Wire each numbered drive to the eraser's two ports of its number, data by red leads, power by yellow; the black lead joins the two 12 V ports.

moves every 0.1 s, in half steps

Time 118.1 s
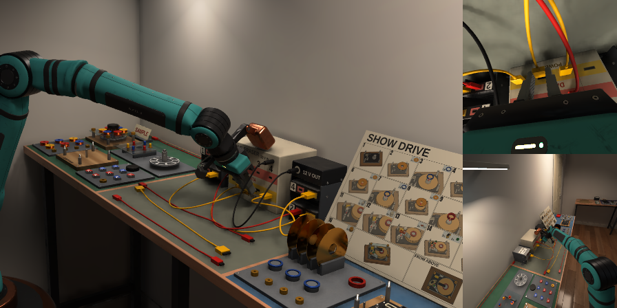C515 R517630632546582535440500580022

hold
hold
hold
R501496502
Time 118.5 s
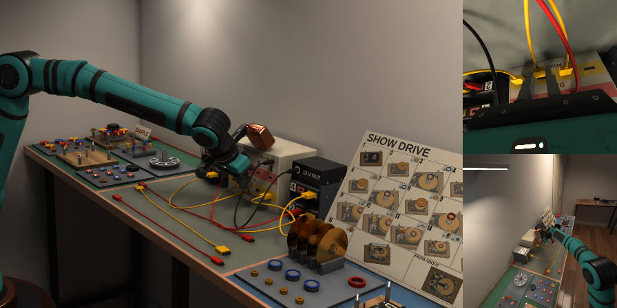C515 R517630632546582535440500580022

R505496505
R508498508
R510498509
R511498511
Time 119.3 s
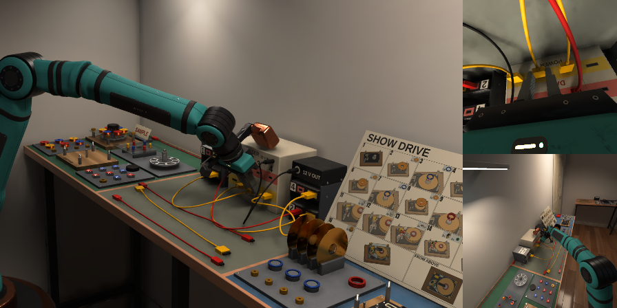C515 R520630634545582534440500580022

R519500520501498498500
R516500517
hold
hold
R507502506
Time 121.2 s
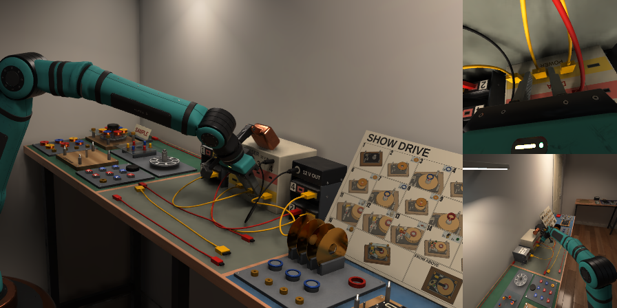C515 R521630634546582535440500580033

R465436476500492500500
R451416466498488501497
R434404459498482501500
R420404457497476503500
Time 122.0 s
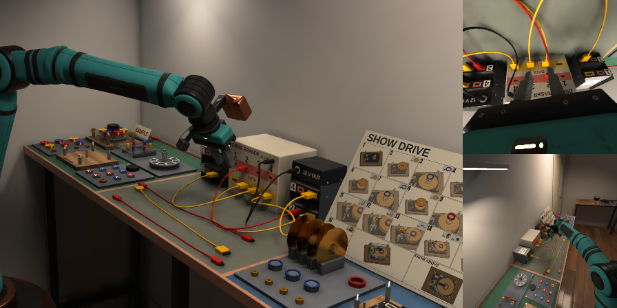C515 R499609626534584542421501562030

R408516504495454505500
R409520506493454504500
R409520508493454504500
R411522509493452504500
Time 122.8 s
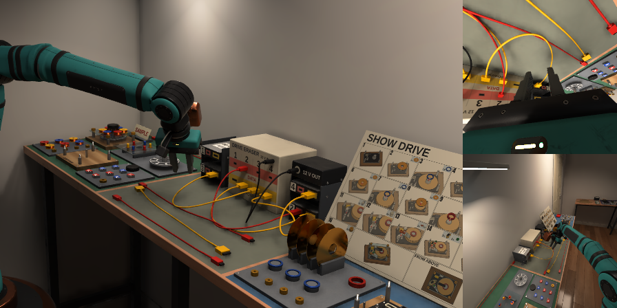C515 R470616628507588546401501513030

R411522513491454502500
R411522515491452502500
R410522517492452500500
R412522517492452500500
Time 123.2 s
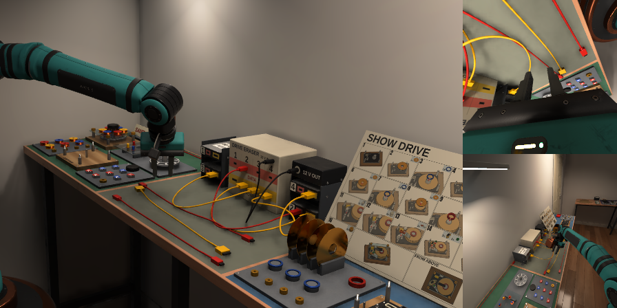C515 R456620631495590542401500486030

R415522516492454498500
R414522518492454498500
R414524518494456498500
R416524520492456498500
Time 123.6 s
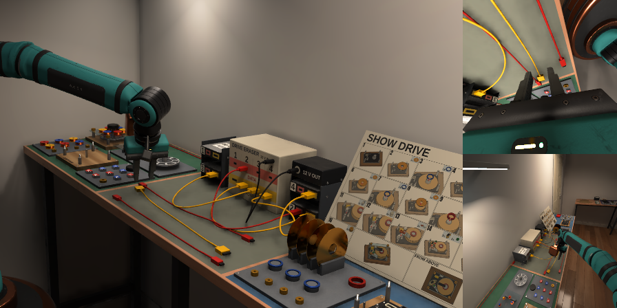C515 R442624634486592536408501461030

R420524519494458498500
R425524517494460498500
R435524511496468499500
R448520507496476499500
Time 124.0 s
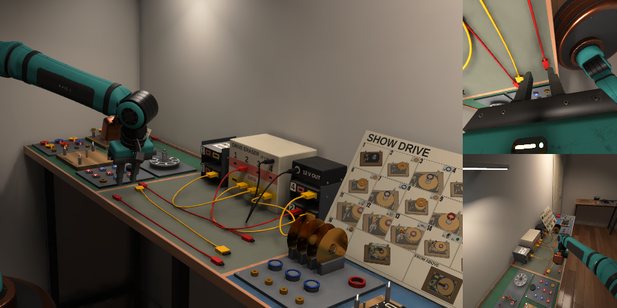C515 R430629637479594529419500441030

R467512506
hold
hold
hold
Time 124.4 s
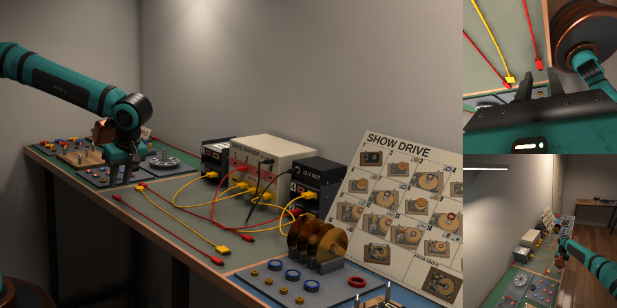C515 R426631638478594526423500436030

hold
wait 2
R495510505501502498500
R492522508501504498500
R488538513500506500500
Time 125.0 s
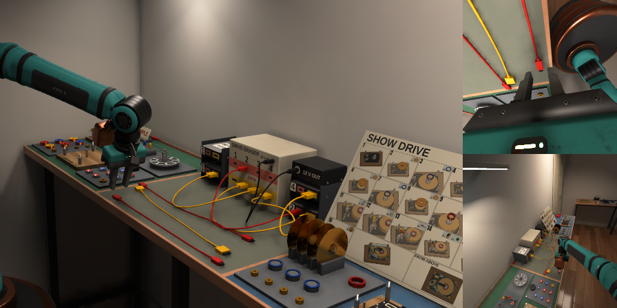C515 R426633639479594527422500437030

R488546513500506500500
R489546511
R492538506
R495522503500502500500
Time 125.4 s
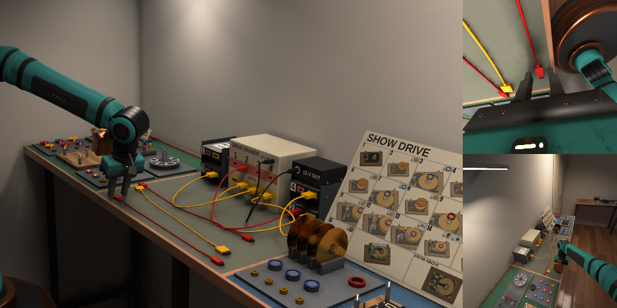C515 R424640641479594527421500439030

hold
hold
R498498499501500498470
hold
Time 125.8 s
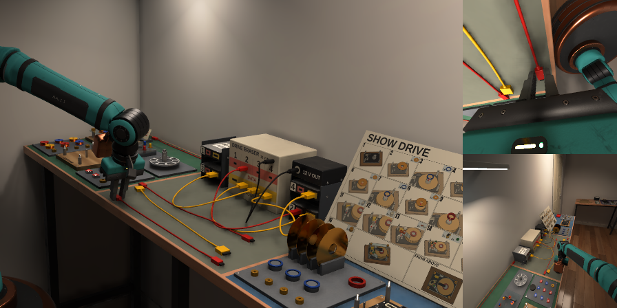C515 R425641641479594527420500440014

hold
R498498499500500500500
hold
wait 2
R498486499500506500500
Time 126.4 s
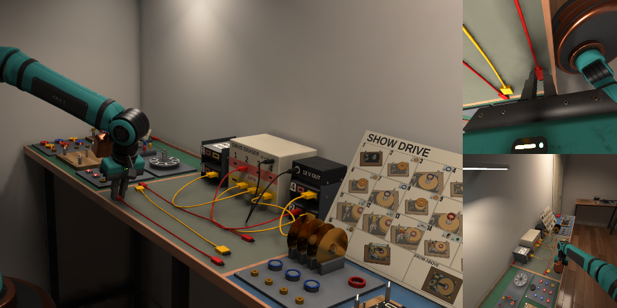C515 R425641641479594528420500440013

R501472502500512500500
R509458507500524500500
R517452515500534500500
R529456523500540500500
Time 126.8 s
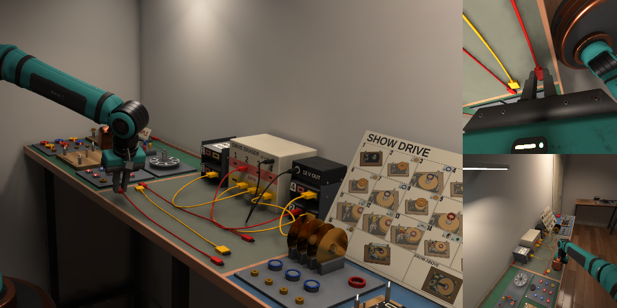C515 R426635642483594530413500451013

R539464531501544498500
R548474536501546498500
R551482539501546498500
R553484540502546499500
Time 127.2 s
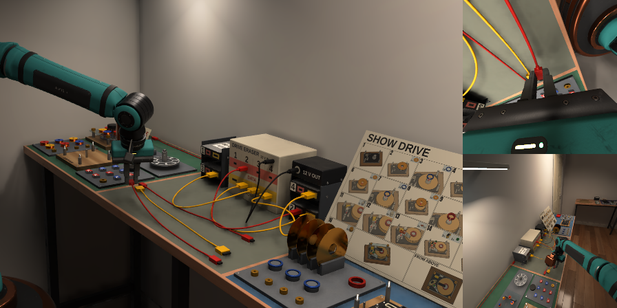C515 R435631648491594533403500475013

R553486540501546498500
R553488540501548498500
R553492541500548500500
R555492540501548498500
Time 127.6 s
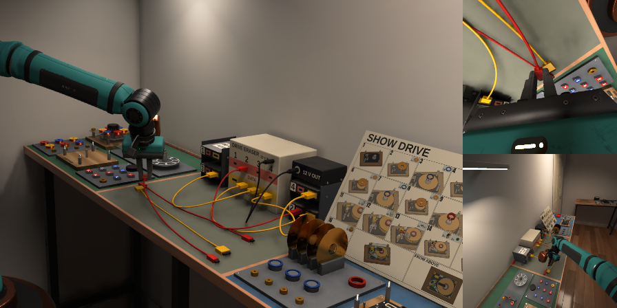C515 R444630654500594534400499502013

R555492540502546499500
R553492540501546498500
R553492540501546498500
R553492540501546498500
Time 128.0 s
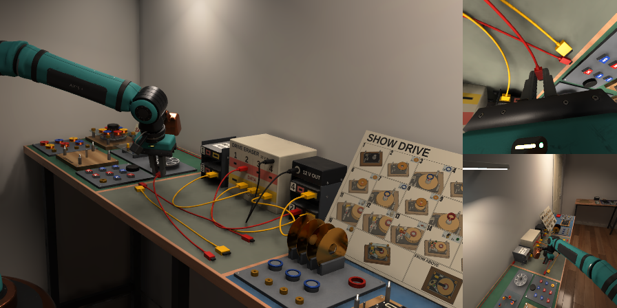C515 R453629661509594533404500529013

R553492540501546498500
R553494540501546498500
R553494540501546498500
R553496540501546498500
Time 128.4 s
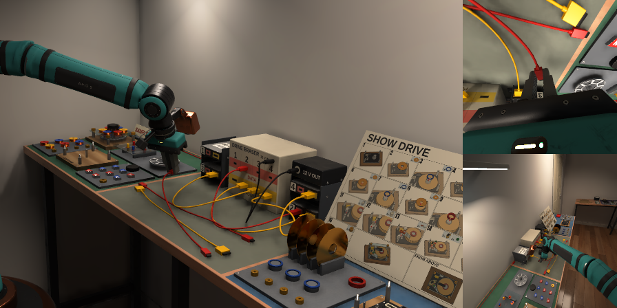C515 R463629667518594529415500553013

R553496540501546498500
R553498540501544498500
R553504540501542498500
R555514542500536500500
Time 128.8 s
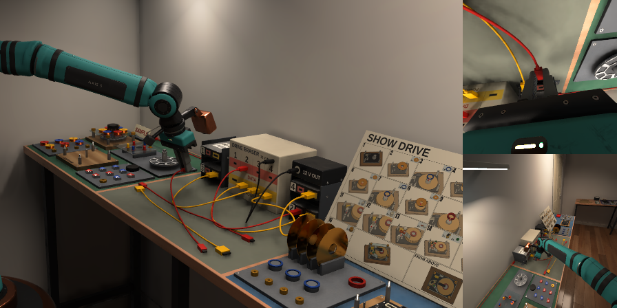C515 R472629674525594523431500572013

R553520541500530500500
R548518538500520500500
R538512529
R522504518501504498500
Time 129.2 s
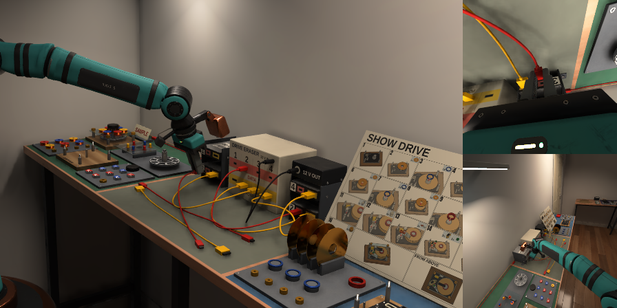C515 R480632679527594520439500580013

hold
hold
hold
hold
R501496502
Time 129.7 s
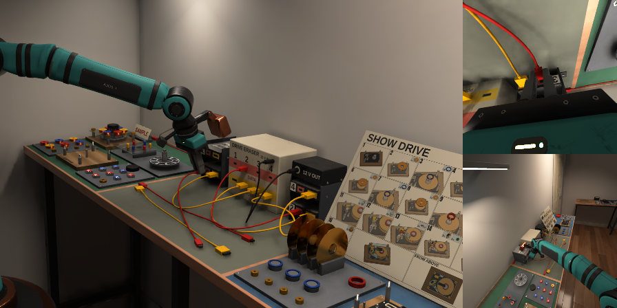C515 R481633680527594521440500580013

R505496505
R509496507
R510498509
R512498509
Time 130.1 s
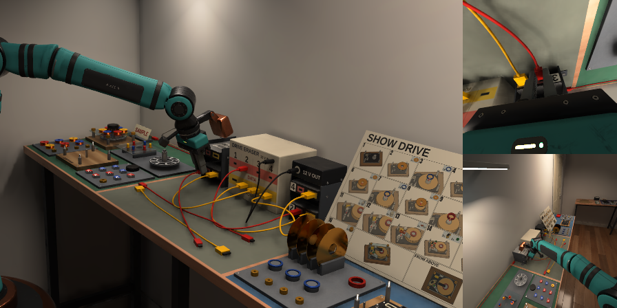C515 R483633681527594520440500580013

R513496514502500499500
R514498516503500497500
R519500520
R519500520504500493500
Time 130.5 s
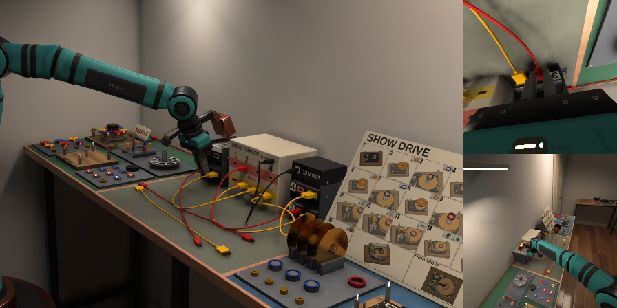C515 R484633682527594520440500580013

R516500517
R516500517
hold
hold
R507500506
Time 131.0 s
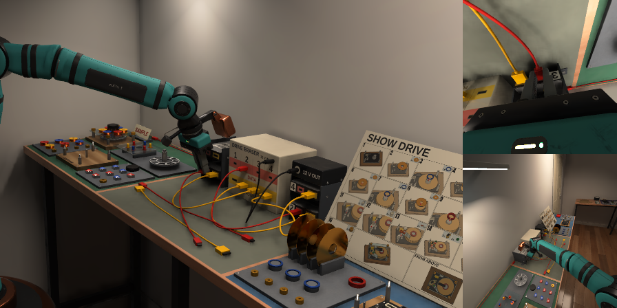C515 R484633682527594520440500580013

R498500499
R497500497
R496500499504500495511
hold
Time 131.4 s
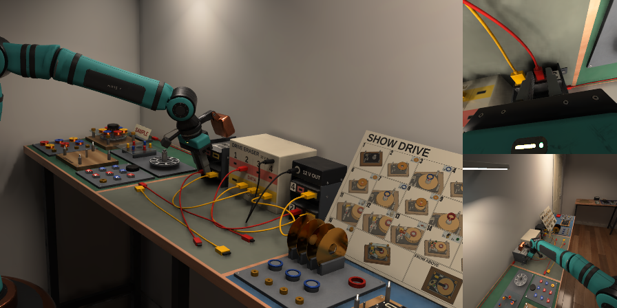C515 R484633683529593522440500580024

hold
R496494499
hold
hold
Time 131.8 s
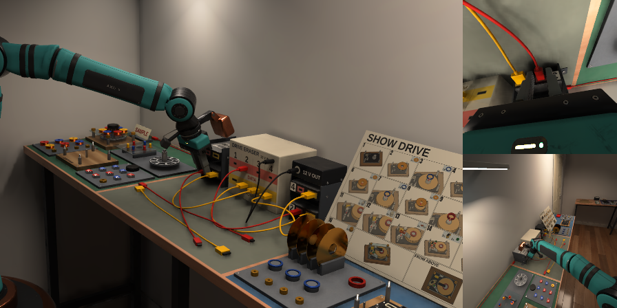C515 R484633682529593522440500580024

hold
R491480493500502500500
R487464486500508500507
R481448464502518499500
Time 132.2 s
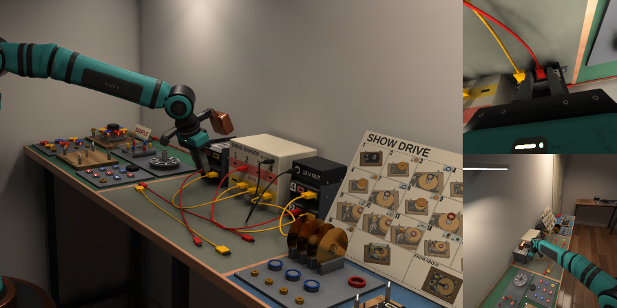C515 R483630681530593521442500581031

R479444440503528497500
R482456421504538495500
R488470409502544494500
R492484407502546494500
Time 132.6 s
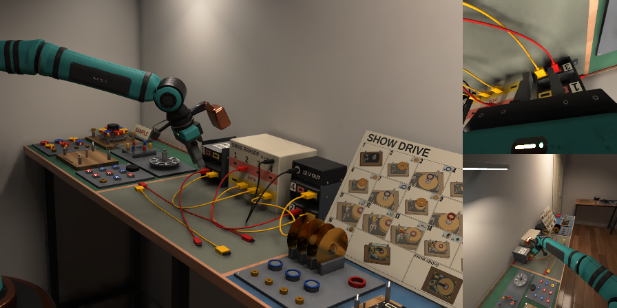C515 R480624669536592516460500592031

R495490405502548494500
R497490406502548494500
R494492407500548494500
R497494406500546494500
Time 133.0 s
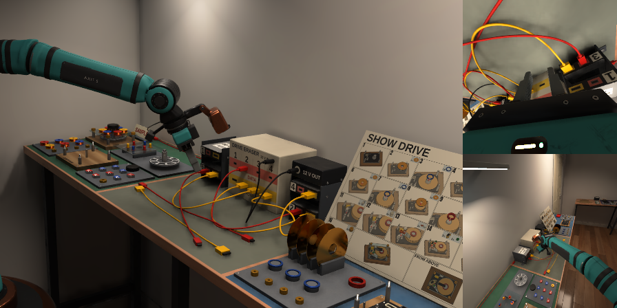C515 R480623653542590507486499599031

R497494406500546494500
R499492404500546494500
R499492404499548496500
R499494404497548495500
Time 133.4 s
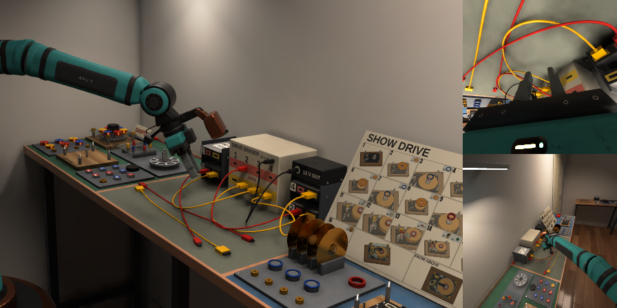C515 R480622638545589495512499599031

R499496404497548495500
R501498405497546495500
R501498405498546493500
R503500405495546495500
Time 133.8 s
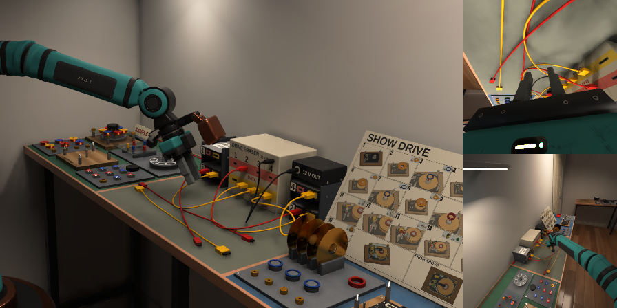C515 R480622622545588483538499592031

R503502405495548495500
R505504408495548495500
R505506406495548495500
R505508406495546495500
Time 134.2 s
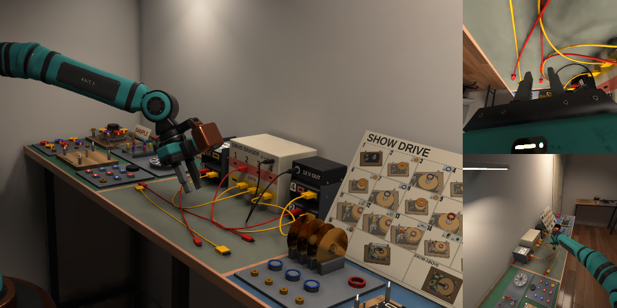C515 R481623607541586469562499579031

R507508407495546496500
R507508407495548496500
R507508407495548496500
R508512409495548496500
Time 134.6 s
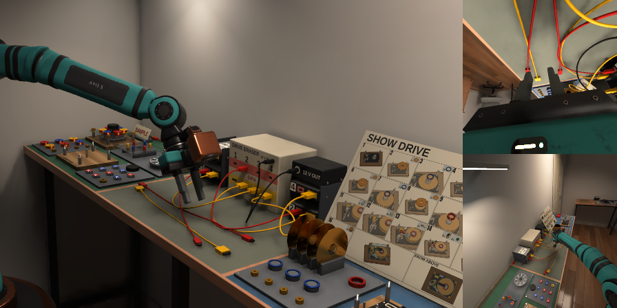C515 R482625591532584457580499560031

R508512409495546496500
R507516413494542498500
R506516419494538498500
R502520432494532498500
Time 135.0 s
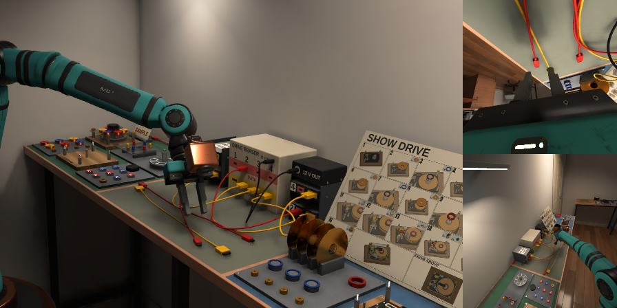C515 R484628577522583449592500539031

R502516449496524499500
R500512469
R498504485498506499500
hold
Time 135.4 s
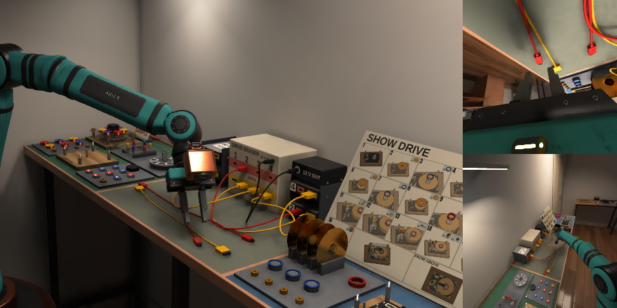C515 R484630572518582446595500531031

hold
hold
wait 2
R499508496500500500490
R503520490500498500500
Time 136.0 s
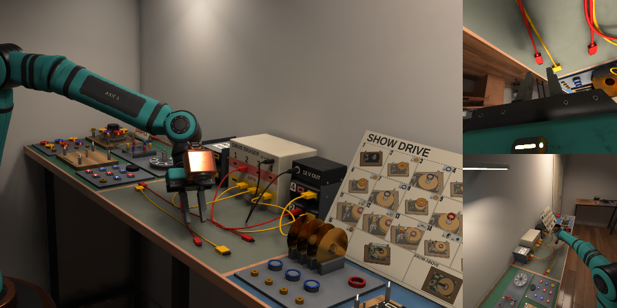C515 R484630572518582445595500531021

R504538485
R504546485
R501546488
R500536494
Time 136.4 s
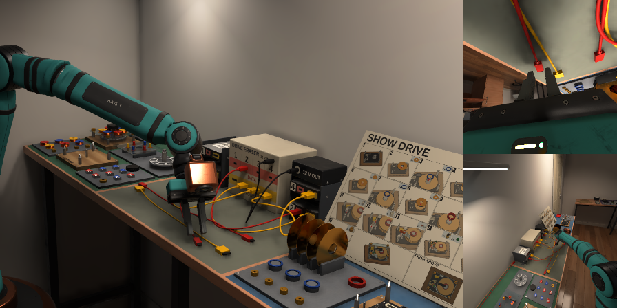C515 R485638570518582446595500532021

R499522498
hold
hold
R498498499500498500479
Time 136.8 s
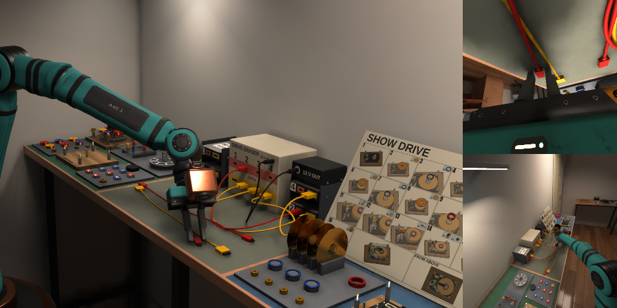C515 R485641569518582446595500532021

hold
hold
hold
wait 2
R498484501500496500500
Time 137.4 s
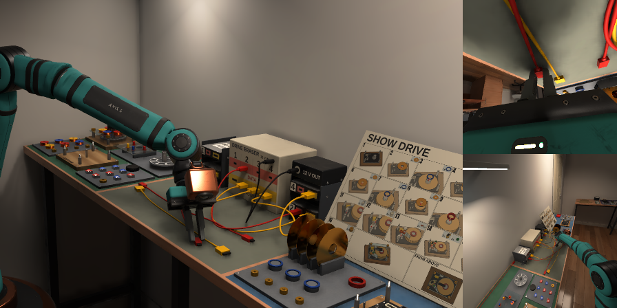C515 R485641569519582446595500533013

R499472502500488500500
R502454509500476500500
R505448518500466500500
R510448532501458498500
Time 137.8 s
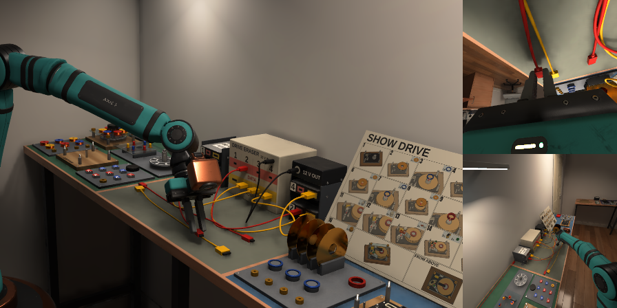C515 R486634571525582449589501545013

R516454542501454498500
R520462549501452498500
R521466551501452498500
R521470553501452498500
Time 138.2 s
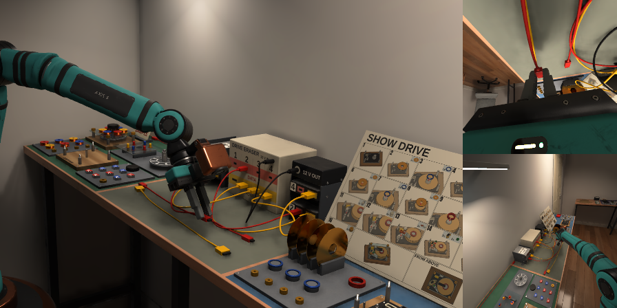C515 R490629579538582457574500567013

R521470553501452498500
R521470553500452500500
R521468553500452500500
R520470555500452500500
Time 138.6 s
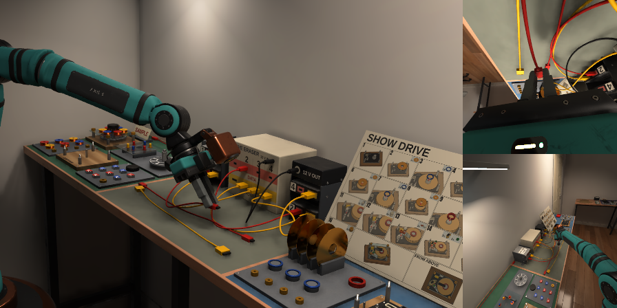C515 R494624588548582469553501585013

R520470555502452499500
R520470555502452499500
R521470553502452499500
R520470555500452500500
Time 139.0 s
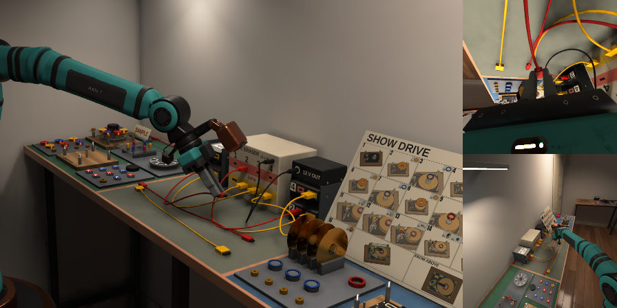C515 R497620597555582484528500596013

R520470555500452500500
R520472555500452500500
R520472555501452498500
R520472555502452499500
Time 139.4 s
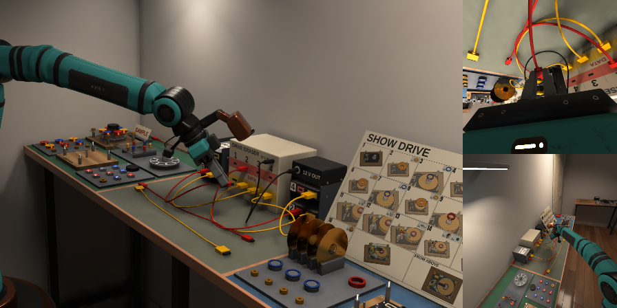C515 R501616606557582499501501600013

R518474557502452499500
R520474557502452501500
R520476557500452500500
R520478557500452500500
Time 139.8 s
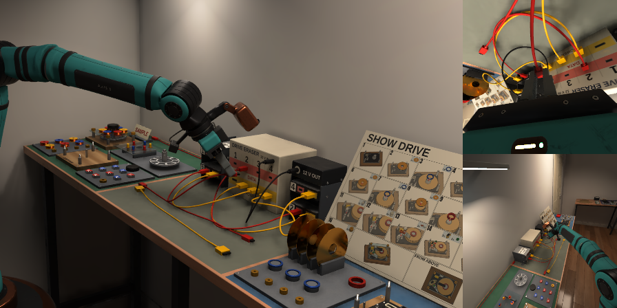C515 R505612615555582514474500597013

R520484557500452500500
R521490558502452499500
R526500557502454499500
R535522553502460499500
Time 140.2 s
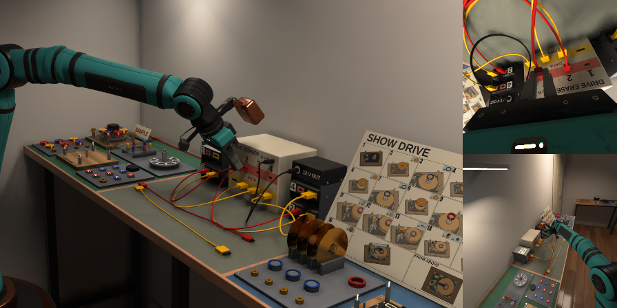C515 R509611625550582529449500586013

R543542549500468500500
R543540541500480500500
R537526533
R521508520
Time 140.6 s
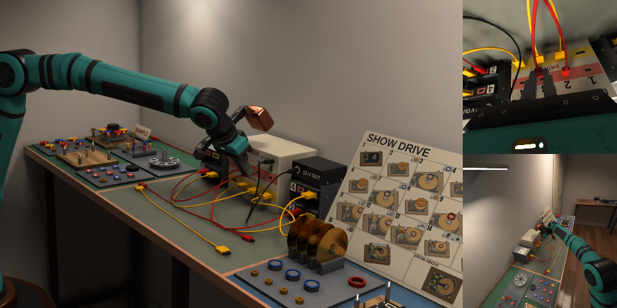C515 R516617631546582535440500580013

hold
hold
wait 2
R501496502
R505496505
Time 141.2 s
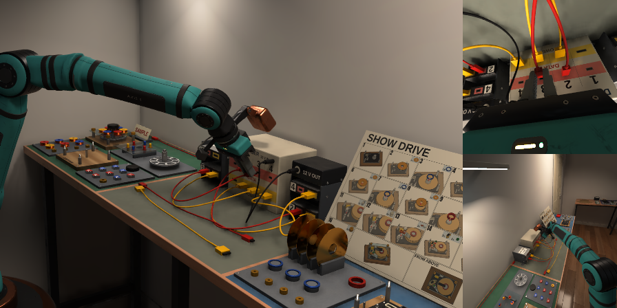C515 R517618632546582535440500580013

R509496507
R510496509
R510498509
R511498513
